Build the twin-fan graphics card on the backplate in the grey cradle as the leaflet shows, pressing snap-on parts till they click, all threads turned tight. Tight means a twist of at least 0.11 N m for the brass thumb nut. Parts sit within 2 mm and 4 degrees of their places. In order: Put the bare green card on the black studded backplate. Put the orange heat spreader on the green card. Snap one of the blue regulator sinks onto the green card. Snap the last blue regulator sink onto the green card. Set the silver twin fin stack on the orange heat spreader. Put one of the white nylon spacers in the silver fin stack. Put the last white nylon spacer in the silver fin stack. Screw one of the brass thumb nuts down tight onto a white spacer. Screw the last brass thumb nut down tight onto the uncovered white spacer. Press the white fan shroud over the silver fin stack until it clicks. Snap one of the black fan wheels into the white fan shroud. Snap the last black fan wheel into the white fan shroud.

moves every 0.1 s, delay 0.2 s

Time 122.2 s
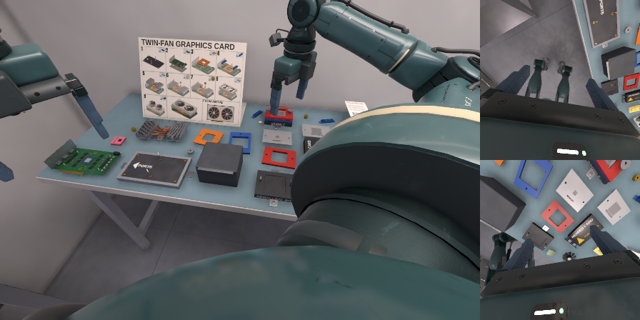C547 R534572372500600500571500571110e592539330 L434550301501600500571500570110e399507237 E456547

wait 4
R499500500
R498500500
R498500500500499500500
R498500500
R498500500
R498500500
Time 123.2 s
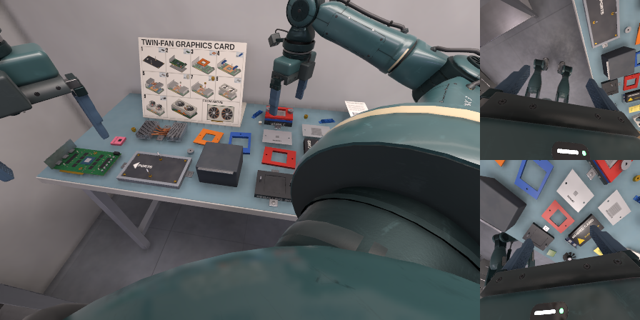C547 R533572372500600500571500571110e592538330 L434550301501600500571500570110e399507237 E456547

R497500500500499500500e498502502 Le500499500
R497500500e498502502
R497500500e498501501
R497500499500499500500e499500501
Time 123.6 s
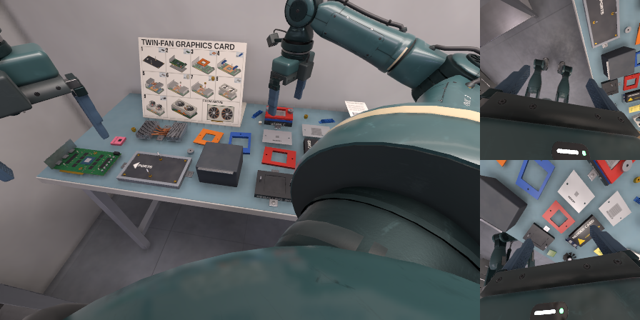C547 R532572372500600499570500571110e592538330 L434550301501600500571500570110e399507237 E456547

R497499500e498500502 Le500501501
R497499500500499500500e498498502
R497499501e498498502 Le499500500
R498500500500499499500e499500502
